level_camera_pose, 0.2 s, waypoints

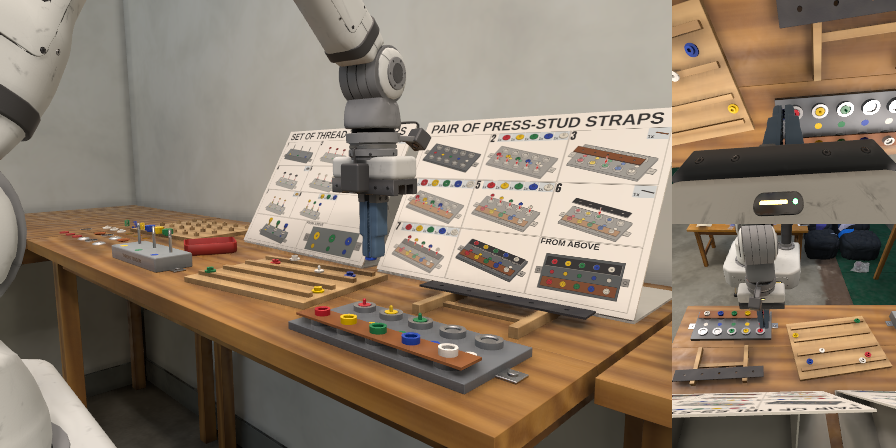R 48 127 700, 0 100 0, 68 0 -73, 3. Camera 212, 0 13 99, 100 2 0
R512532425500600500568500427003

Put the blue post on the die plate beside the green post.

R519533414500600500568500427000
